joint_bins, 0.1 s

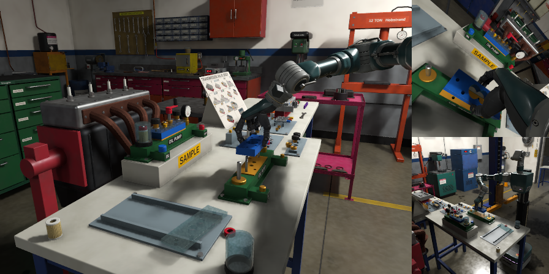R joints 83 66 -96 122 -132 64 -114, 506 -205 116, -2 0 -100, 100 1 -2, 51, tips 16 13 124, 24 79 125, 7 79 126, -10 43 56, -22 42 51. Torso joints 727. Base. Camera 268 651 392, 41 -87 -28, -91 -42 -1

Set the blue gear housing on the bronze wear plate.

127 128 128 128 127 128 129 97 128 128 128 128 128 128 128 128 128 128 128 128 128 128 128 128 128 128 128
